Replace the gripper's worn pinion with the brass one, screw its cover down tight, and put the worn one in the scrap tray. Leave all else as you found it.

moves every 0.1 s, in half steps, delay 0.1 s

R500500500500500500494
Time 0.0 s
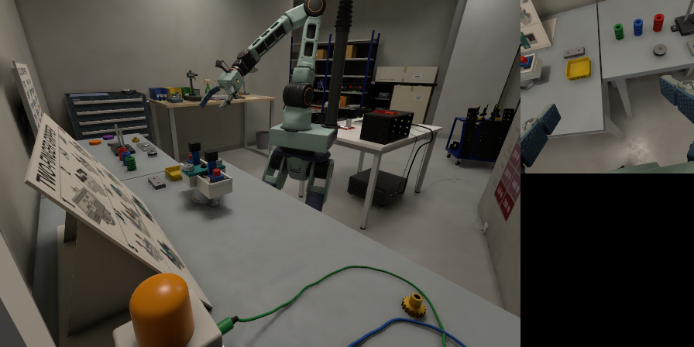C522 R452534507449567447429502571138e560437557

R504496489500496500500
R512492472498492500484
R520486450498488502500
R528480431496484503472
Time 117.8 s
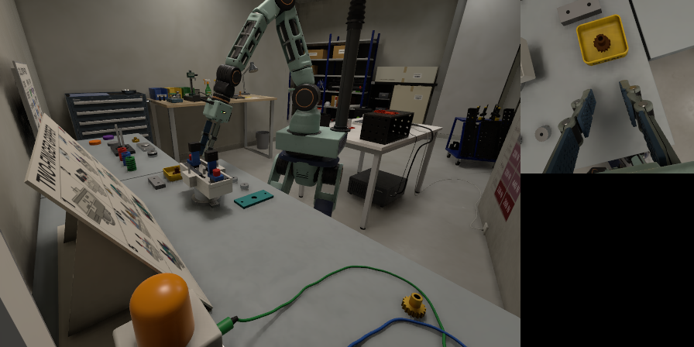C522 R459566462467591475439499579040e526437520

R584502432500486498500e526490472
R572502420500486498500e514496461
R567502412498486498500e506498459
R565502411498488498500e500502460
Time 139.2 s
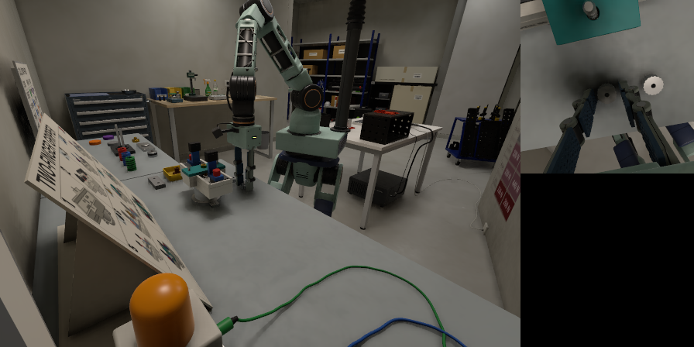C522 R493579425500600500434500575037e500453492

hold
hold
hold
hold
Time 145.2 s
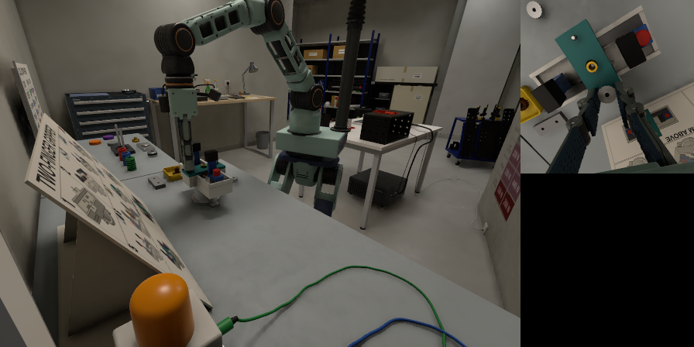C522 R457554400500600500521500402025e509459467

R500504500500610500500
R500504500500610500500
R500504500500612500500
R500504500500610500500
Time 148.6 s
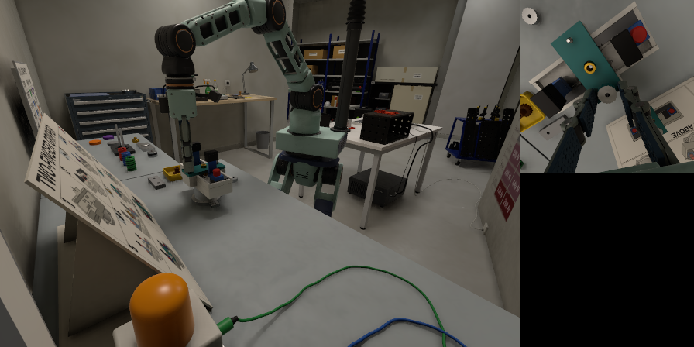C522 R457554400500600500543500410035e508459468

R502500500500390498500
R500500500500390498500
R500500500500390500500
R500500498500390500500
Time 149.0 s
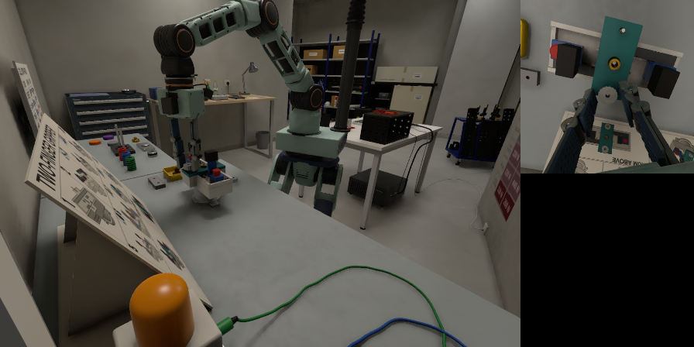C522 R457554400500600500598500480035e502461472

R500500500500392500500
R500502500500390500500
R502502500500390500500
R500500500500390498500
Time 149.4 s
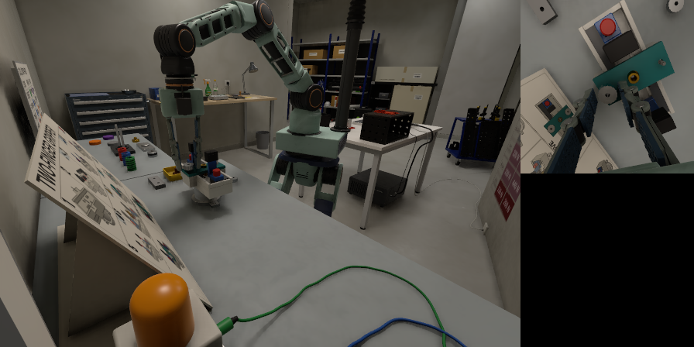C522 R457554400500600500581500558035e498462475

R500500500500390498500
R500500500500390500500
R502500500500390500500e477514518
R500500500500390500500
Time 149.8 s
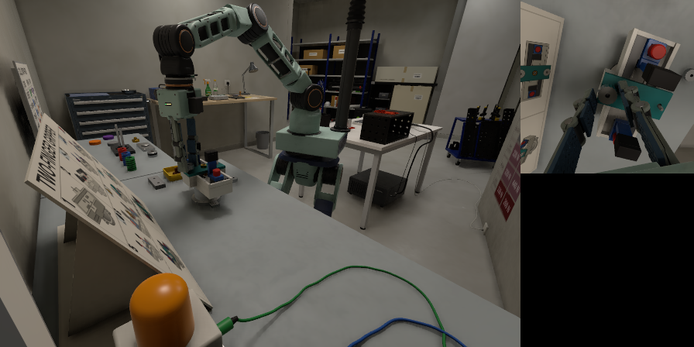C522 R457554400500600500522500597035e495464477

R498500500500390500500
R500500500500390500500
R500500500500392500500
R500500500500428498500
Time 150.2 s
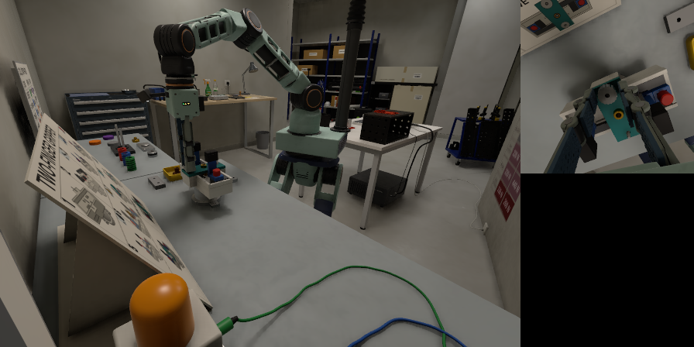C522 R457554400500600500443500582035e490467480

R500500500500470498500
R502500500500494500500
R500500500500502500465
R500500500500502500500
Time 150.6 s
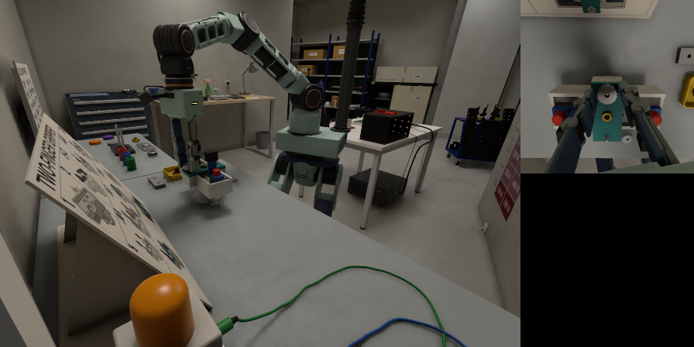C522 R457554400500600500419500559035e489468481

hold
hold
hold
hold
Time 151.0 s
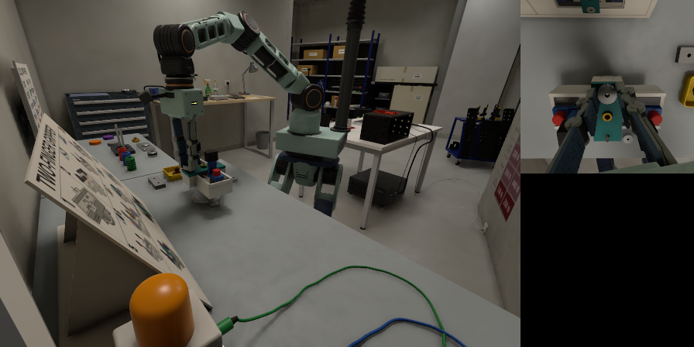C522 R457554400500600500420500560026e489468481

R500500500500502500500
R500500500500536500500
R500500500500582500500
R500500500500604500500
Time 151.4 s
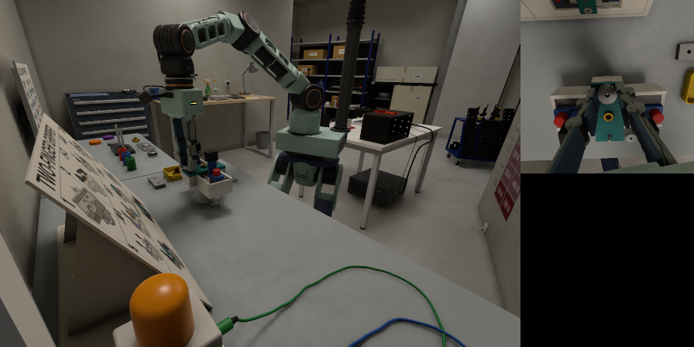C522 R457554400500600500433500574026e490467480

R500500500500608502500
R500500500500610502500e517488489
R500500500500610500500
R500500500500610500500
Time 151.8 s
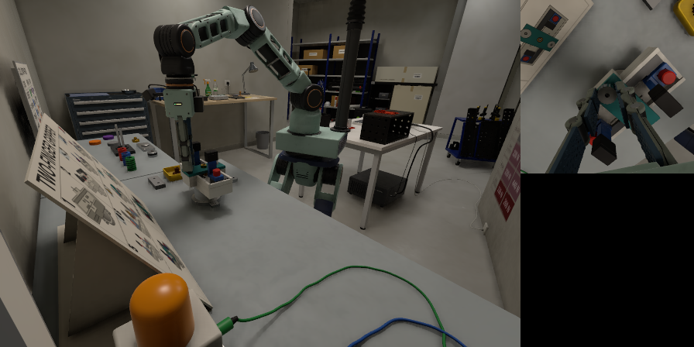C522 R457554400500600500509500600026e494464478

R500500500500610500500
R500500500500610500500
R500500500502610500500
R500500500502610502500
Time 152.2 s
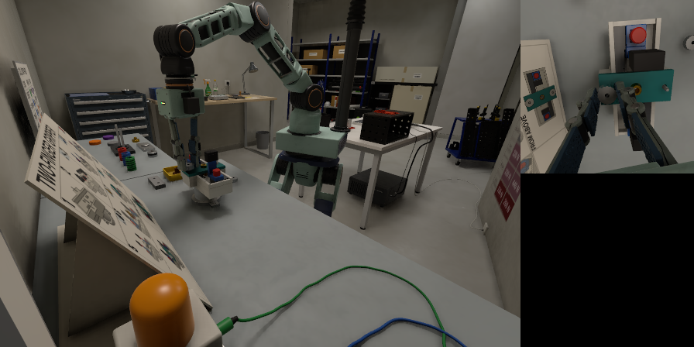C522 R457554400500600499579500561026e499462475

R500500500502610502500
R500500500500608500500
R500500500500612500500
R500500500500610500500
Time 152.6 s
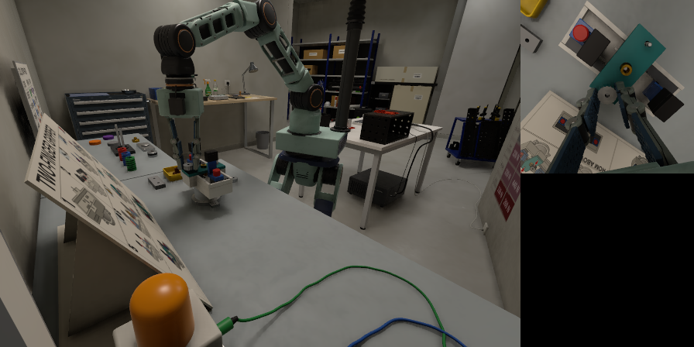C522 R458554400500600500598500482026e504460471

R500500500500608500500
R498500500500608500500e514498488
R498500500500610500500
R498500500500610500500
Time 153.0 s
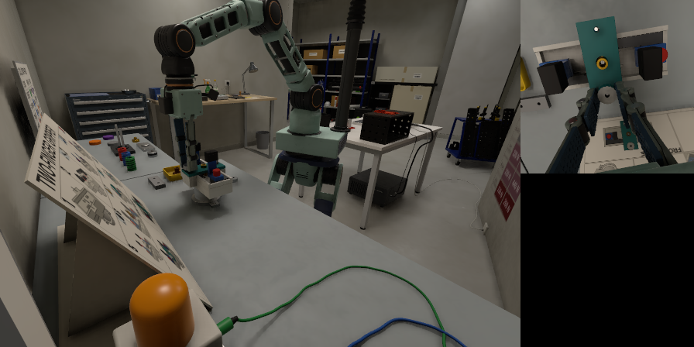C522 R458554400500600500554500416026e508459468

R498500500500608500500
R498500500500608500500
R498500500500610502500
R498500500500612502500
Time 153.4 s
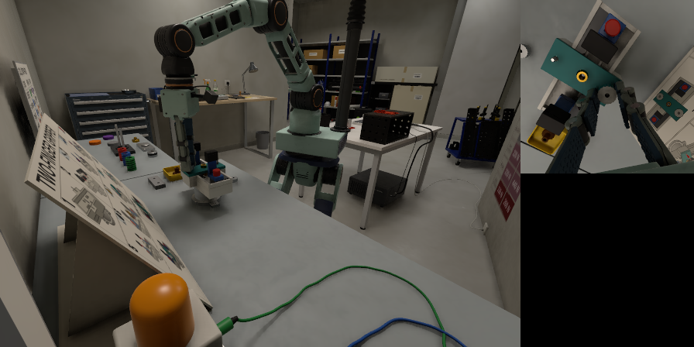C522 R458554400501600500486500401026e511459465

R498500500500610500500
R498500500500610500500e512502488
R498500500502608502500
R498500500502610500500
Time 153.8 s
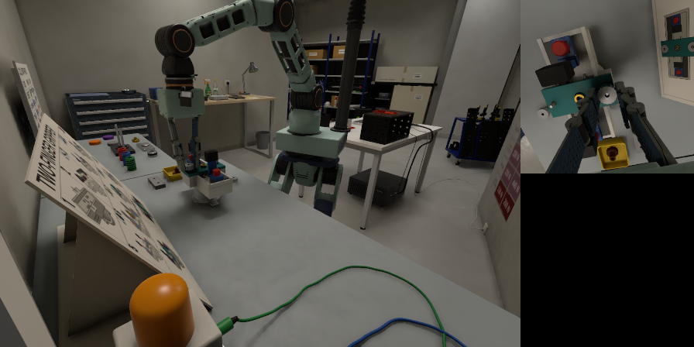C522 R458554400500600499412500453026e515460462

R498500500500608500500
R498500500500574500500
R498500500502528500500
hold
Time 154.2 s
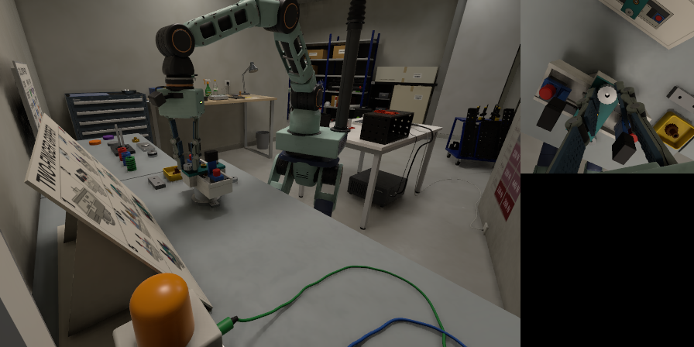C522 R458554400500600500401500512026e518460459

hold
R498500500500498500515
R498500500500498500508
hold
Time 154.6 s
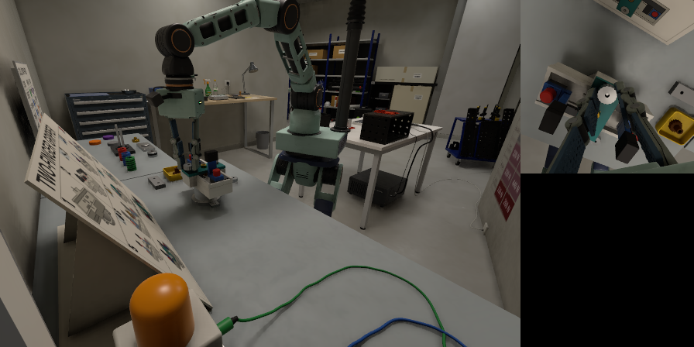C522 R458554400500600500401500515028e518460459

hold
R502500500500496500500
R500500500500462500500
R500500500500420500500
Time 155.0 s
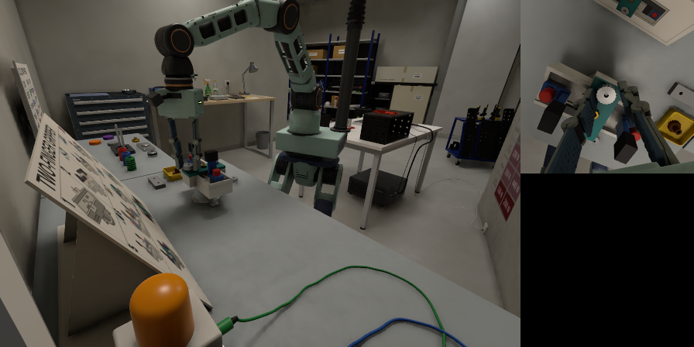C522 R457554400500600500401500514034e518460459

R500500500500396500500
R500500500500390500500
R500500500500392500500
R500500500500392500500
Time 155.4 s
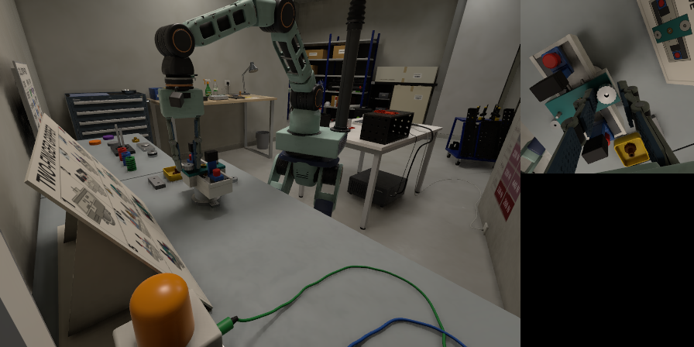C522 R457554400500600500415500447034e515460462

R500500502500392500500
R500500502500390498500
R500500500500388498500
R500502500500390500500e475502520
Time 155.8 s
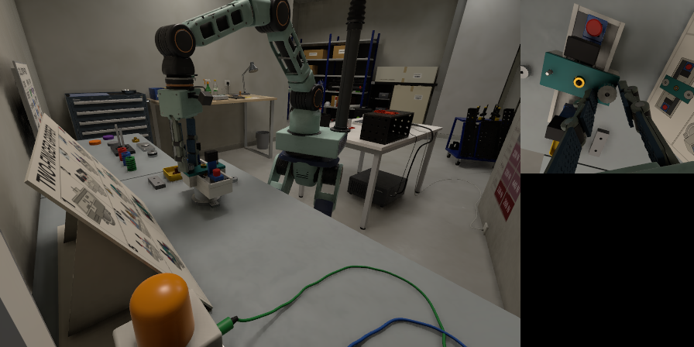C522 R457554400500600500492500400034e510459466

R502502500500392500500
R500500500500392500500
R500500500500392500500
R500500500500388500500
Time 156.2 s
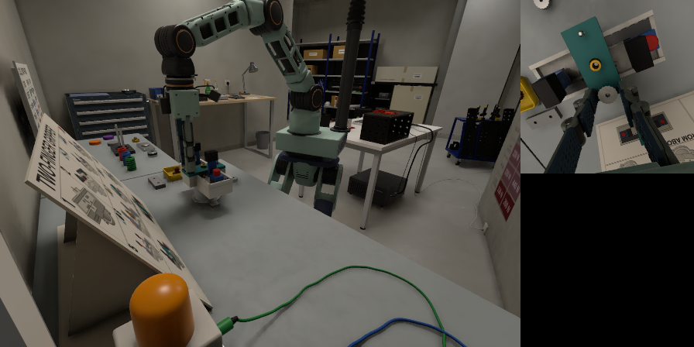C522 R457554400500600500568500426034e506460470

R500500500500390500500
R500500500500392500500
R500500500502390500500
R500500500502392500500
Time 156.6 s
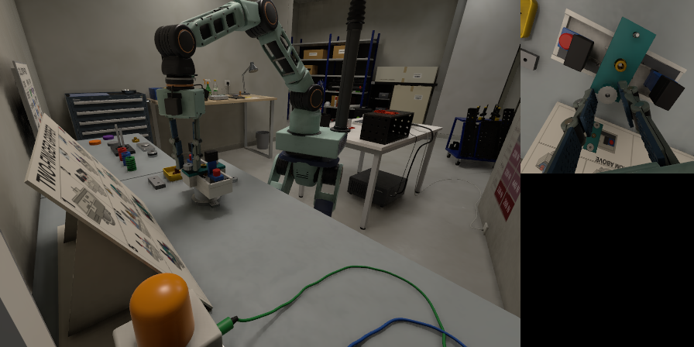C522 R457554400500600500600500501034e502461473

R500502500500392498500
R502502500500390498500
R500500500500392500500
R500498500500392500500e477512518
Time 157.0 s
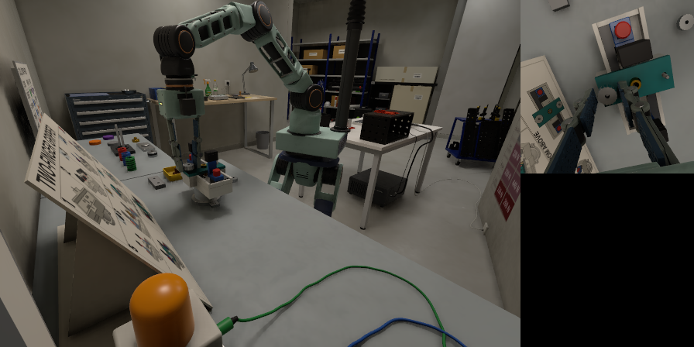C522 R457554400500600500568500574034e497463475

R500500500500388500500
R500502500500390500500
R502500498500390500500
R500500500500390498500
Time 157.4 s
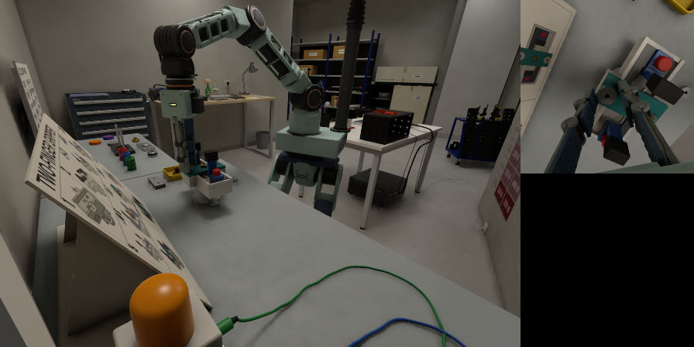C522 R458554400500600500491500600034e493466479

R500500500500390498500
R500500500500394500500
R500500500500428500500
R500500500500472500500
